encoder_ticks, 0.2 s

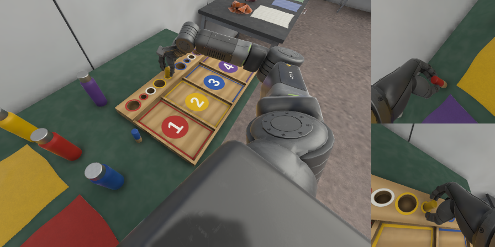R joints 65 69 -61 98 60 -58 35, 547 -395 871, 2 2 -100, 100 -6 2, 40, tips 15 19 124, 23 74 126, 7 74 125, -10 39 65, -22 39 60. L joints 51 53 -22 68 63 -69 -14, 588 494 863, 0 0 -100, -99 14 0, 13, tips 15 -31 124, 24 -63 125, 6 -55 124, -10 -43 56, -22 -42 51. Torso joints 242. Base. Head -43 54. Camera 87 -49 1315, 35 -40 -85, -68 -73 6
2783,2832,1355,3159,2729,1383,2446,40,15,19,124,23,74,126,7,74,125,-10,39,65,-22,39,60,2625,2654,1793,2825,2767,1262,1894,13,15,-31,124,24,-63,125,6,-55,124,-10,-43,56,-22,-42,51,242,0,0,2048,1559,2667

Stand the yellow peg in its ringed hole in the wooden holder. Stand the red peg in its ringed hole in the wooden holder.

2783,2831,1355,3159,2729,1383,2446,42,15,17,124,23,76,126,7,76,125,-10,40,66,-21,39,60,2626,2653,1793,2825,2767,1262,1894,0,18,-42,121,22,-52,122,6,-55,124,-10,-43,56,-22,-42,51,242,0,0,2048,1559,2667
